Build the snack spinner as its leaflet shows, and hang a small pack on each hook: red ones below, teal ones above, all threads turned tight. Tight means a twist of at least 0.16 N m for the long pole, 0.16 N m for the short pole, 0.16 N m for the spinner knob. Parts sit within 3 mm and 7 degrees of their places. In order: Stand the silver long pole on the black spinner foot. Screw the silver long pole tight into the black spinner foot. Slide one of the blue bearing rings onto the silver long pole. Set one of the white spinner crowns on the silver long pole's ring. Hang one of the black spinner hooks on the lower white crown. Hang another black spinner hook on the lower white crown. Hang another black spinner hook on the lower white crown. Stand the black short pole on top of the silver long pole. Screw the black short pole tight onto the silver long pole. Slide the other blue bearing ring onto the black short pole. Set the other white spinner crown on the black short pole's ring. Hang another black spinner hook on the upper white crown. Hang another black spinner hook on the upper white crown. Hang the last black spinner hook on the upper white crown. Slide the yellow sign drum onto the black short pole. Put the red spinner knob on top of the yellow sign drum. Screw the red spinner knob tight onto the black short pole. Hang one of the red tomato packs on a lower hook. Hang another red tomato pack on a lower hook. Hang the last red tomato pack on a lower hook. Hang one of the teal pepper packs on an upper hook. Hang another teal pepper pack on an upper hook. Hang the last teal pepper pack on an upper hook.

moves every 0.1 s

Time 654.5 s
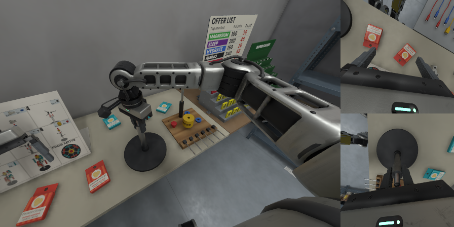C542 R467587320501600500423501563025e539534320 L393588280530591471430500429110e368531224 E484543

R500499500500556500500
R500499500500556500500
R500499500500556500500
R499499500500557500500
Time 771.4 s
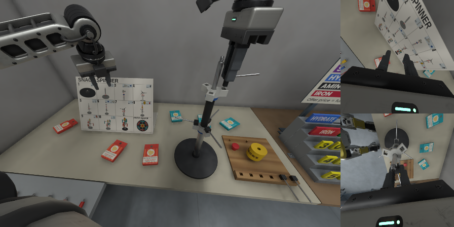C540 R533530320500600499500501600015e579493267 L428553356473591532577500564036e387518295 E520540

R499508500
R500508500
R500509500
R500510500
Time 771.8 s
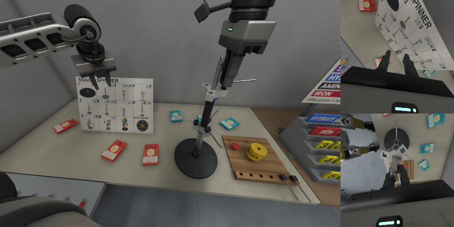C540 R533534320500600499500501600015e580495268 L428553356473591532577500564036e387518295 E520540

R500508500
R500504500
hold
R501500500
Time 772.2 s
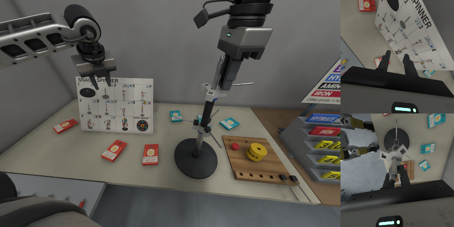C540 R533536320500600499501501600015e581496268 L428553356473591532577500564036e387518295 E520540

hold
R500500500
R500500500500500500514
hold
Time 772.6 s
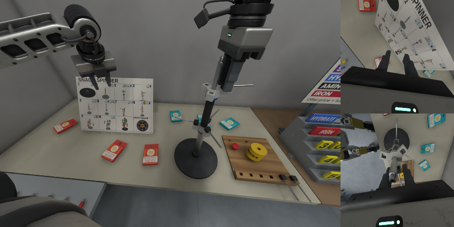C540 R533536320500600499501501600029e581496268 L428553356473591532577500564036e387518295 E520540

R500500500
hold
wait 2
R500494500
R501487498500501500500
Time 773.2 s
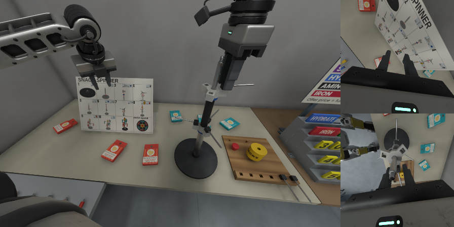C540 R533534320500600499501501600029e581495268 L428553356473591532577500564036e387518295 E520540

R507479488500506500500
R514474477500512500500
R522478470500517500500
R526487469500520500500e528490471
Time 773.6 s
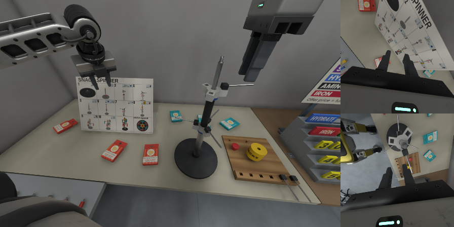C540 R540525309500600500521500598029e587491261 L428553356473591532577500564036e387518295 E520540

R529501474500521500500e530497471
R531516480500522500500e530506474
R533531487500522501500e530514478
R534542492500522501500e529518480
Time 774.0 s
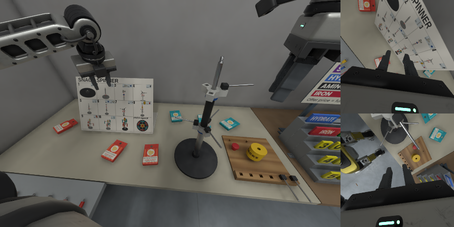C540 R554534301499600501553500585029e600493249 L428553356473591532577500564036e387518295 E520540

R534549494500521500500
R534551495500521500500
R534551496500522500500
R535550496500522500500
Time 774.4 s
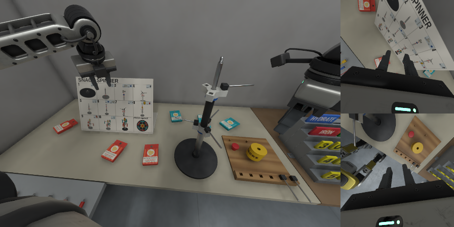C540 R570557299499600501578500563029e611503241 L428553356473591532577500564036e387518295 E520540

R535550495501521500500
R534551495501521500500e515522482
R534551495500521500500e512520484
R534551495500521500500e510521486
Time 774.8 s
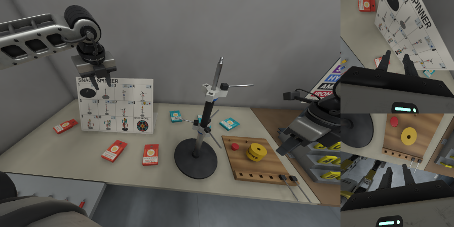C540 R585580297499600502594500534029e618514233 L428553356473591532577500564036e387518295 E520540

R534551496501522500500e508521488
R535550496501522500500
R534548496501521500500
R531545496501519499500
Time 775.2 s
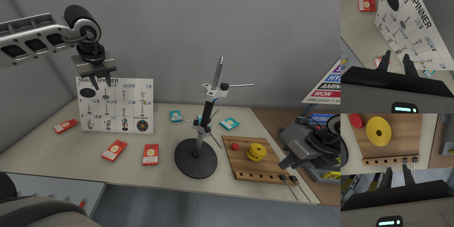C540 R600602295500600503600500502029e621523229 L428553356473591532577500564036e387518295 E520540

R523533496501514499500
R514520498500509500500
R506509499500504500500
R501503500
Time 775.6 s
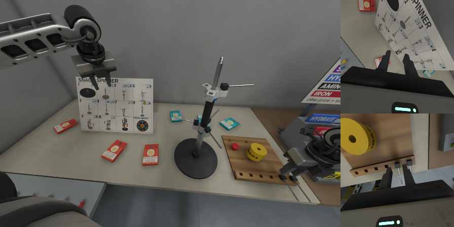C540 R605610294500600503599500490029e622527228 L428553356473591532577500564036e387518295 E520540

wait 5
R500499500
hold
hold
hold
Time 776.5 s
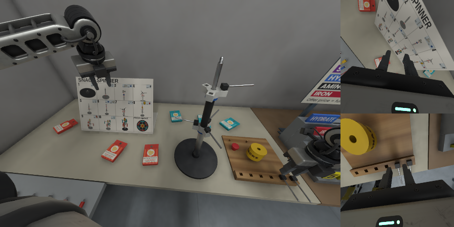C540 R605610294501600503600500490029e622527228 L428553356473591532577500564036e387518295 E520540

R499505499
R499512498
R500518498
R500521498
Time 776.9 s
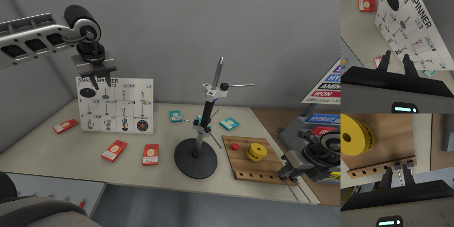C540 R605615293500600503600500490029e622529229 L428553356473591532577500564036e387518295 E520540

R500516499
R500508500
hold
hold
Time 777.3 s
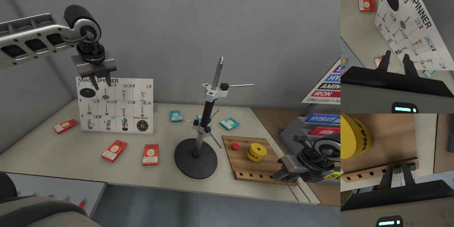C540 R605619293500600503600500490029e621531230 L428553356473591532577500564036e387518295 E520540

R500500500500500500471
hold
hold
hold
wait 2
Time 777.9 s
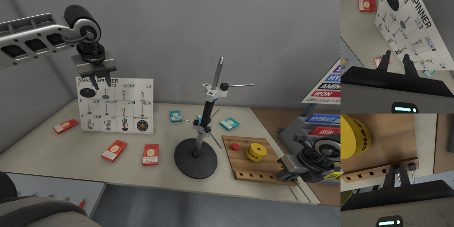C540 R605619293500600503600500490015e621531230 L428553356473591532577500564036e387518295 E520540

R500493500e500495499
R500484500e501492495
R499471500e501488493
R496461500
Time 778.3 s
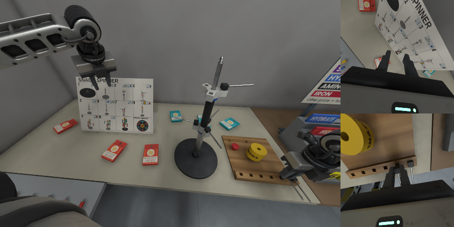C540 R605612293501600503600500490015e622527228 L428553356473591532577500564036e387518295 E520540

R489455501
R481453503499502500500
R471453505499503500500
R463454506499503500500
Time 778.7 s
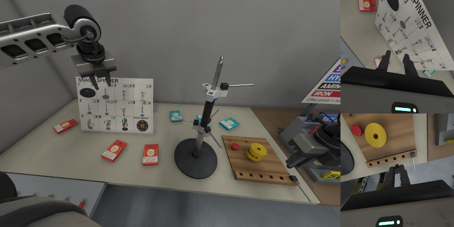C540 R597591295501600503599500488015e621521227 L428553356473591532577500564036e387518295 E520540

R459455506499503501500e491477517
R458455506499503501500e488474520
R458455506498504500500e486474521
R459455506499504500500e483475522
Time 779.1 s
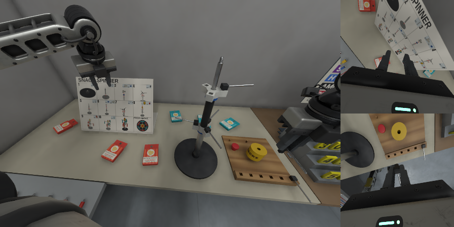C540 R578571297501600501598499483015e616510236 L428553356473591532577500564036e387518295 E520540

R458456507499505501500e481474521
R456457507499506501500
R455458507500508500500
R454460508500510500500
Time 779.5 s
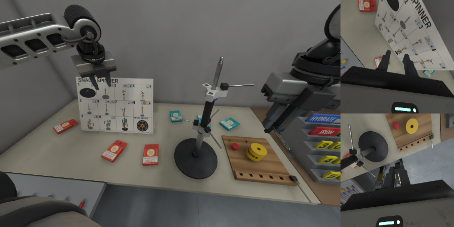C540 R559552300501600501596499473015e606498245 L428553356473591532577500564036e387518295 E520540

R453462509500512501500
R452463509500513500500
R451464509501514500500e458473516
R451466510501514500500e455475514
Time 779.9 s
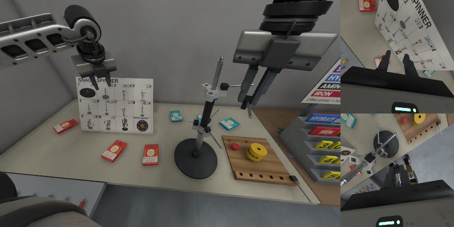C540 R537535304501600501589500454015e589486254 L428553356473591532577501564036e387518295 E520540

R453473513
R458482515499500501500
R475492510
R492498503500499501500
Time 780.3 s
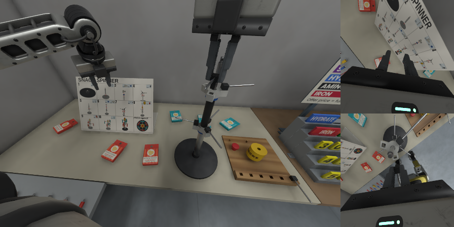C540 R520526309501600500586499449015e573482261 L428553356473591532577500564036e388518295 E520540

R500500500
hold
hold
hold
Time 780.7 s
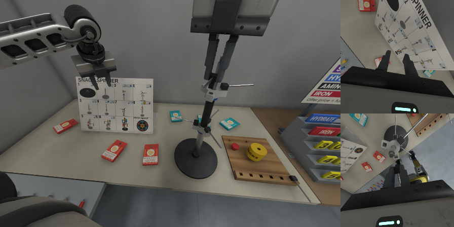C540 R520526309500600500586500450015e573482261 L428553356473591532577500564036e387518295 E520540

R501500500
hold
hold
hold
R502502503
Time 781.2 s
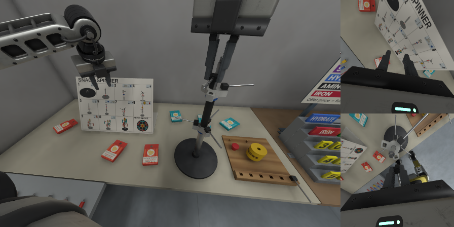C540 R520526310500600500586500450015e573482261 L428553356473591532577500564036e387518295 E520540

R504504506
R505507509
R506509510
R505510508500499500500
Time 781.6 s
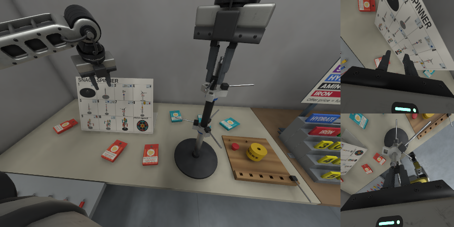C540 R523530313500600500587500450015e573484263 L428553356473591532577500564036e387518295 E520540

R503509504
R501508501
R500508500
R500509500
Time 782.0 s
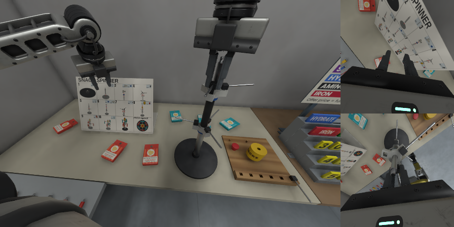C540 R523533314500600500587500450015e574486264 L428553356473591532577500564036e387518295 E520540

R500510500
R500508500
R500505500
hold
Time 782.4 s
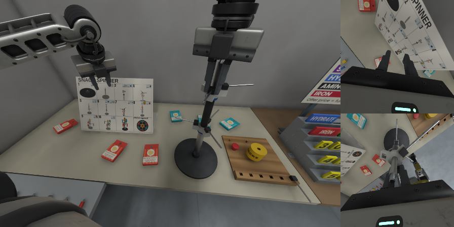C540 R523536314500600500587500450015e575487264 L428553356473591532577500564036e387518295 E520540

hold
hold
R500500500500500500514
hold
hold
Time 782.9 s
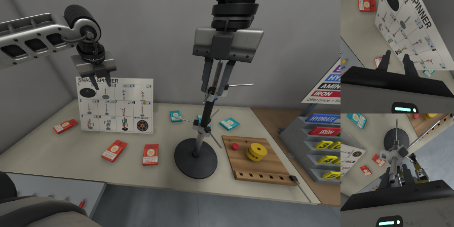C540 R523536314500600500587500450029e575487264 L428553356473591532577500564036e387518295 E520540

hold
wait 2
R500494500
R501487499
R503477497
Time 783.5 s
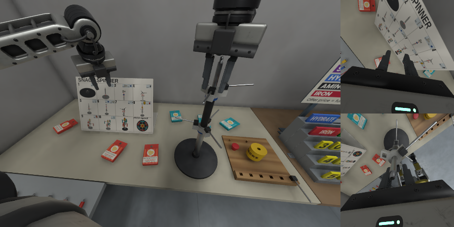C540 R523534314500600500587500450029e575486264 L428553356473591532577500564036e387518295 E520540

R507467493500499500500
R514459485500497500500
R521456478500496500500
R526461477500496500500
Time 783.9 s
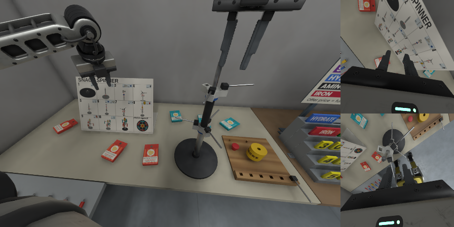C540 R529517308500600500589500454029e578481257 L428553356473591532577500564036e387518295 E520540

R528471479500496499500
R528485482500496499500e520496480
R529498485500496500500e521497477
R532512488500496500500e524502477
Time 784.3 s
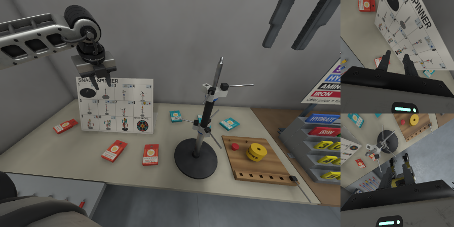C540 R542509299500600501591500459029e586479248 L428553356473591532577500564036e387518295 E520540

R533525491500495500500e528510482
R534537495500495499500
R534546497500496499500
R535550498500496500500
